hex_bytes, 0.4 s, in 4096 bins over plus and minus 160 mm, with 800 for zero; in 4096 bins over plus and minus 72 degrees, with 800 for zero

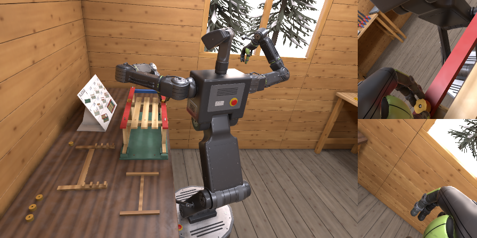R 494 352 1557, 0 100 0, -19 0 98, 34, tips 15 22 125, 24 71 126, 6 72 126, -10 40 66, -22 39 60. L -62 613 1369, 1 100 2, -94 0 35, 16, tips 18 -32 124, 25 -64 125, 5 -62 125, -10 -43 56, -22 -42 51. Base. Camera 831, 4 48 87, 100 -7 0

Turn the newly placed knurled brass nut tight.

7F5809806800800800A3B8008008008008008008008008008008008008008008007FA7FC7FE805804A78FB47E98017F7800800800800800800800800800800800800800800800
